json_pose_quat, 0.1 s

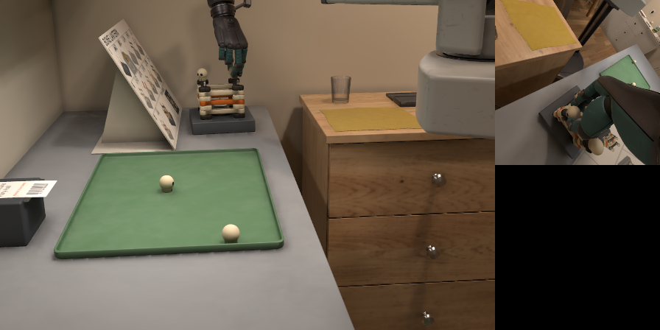R 686 -359 141, 19 -15 -97, -73 64 -24, 21, tips 15 28 122, 24 64 123, 6 63 123, -8 31 76, -17 31 67. Base. Camera -7 1170 431, 38 -87 -31, -92 -39 -2
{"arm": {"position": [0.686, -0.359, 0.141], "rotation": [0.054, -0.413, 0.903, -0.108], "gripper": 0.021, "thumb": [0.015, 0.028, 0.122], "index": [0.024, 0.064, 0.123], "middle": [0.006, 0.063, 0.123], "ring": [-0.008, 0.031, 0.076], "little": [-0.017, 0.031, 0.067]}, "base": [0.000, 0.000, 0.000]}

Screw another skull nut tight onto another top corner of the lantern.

{"arm": {"position": [0.688, -0.359, 0.141], "rotation": [0.031, -0.220, 0.968, -0.117], "gripper": 0.006, "thumb": [0.016, 0.039, 0.119], "index": [0.023, 0.056, 0.122], "middle": [0.006, 0.058, 0.121], "ring": [-0.008, 0.030, 0.072], "little": [-0.015, 0.030, 0.063]}}
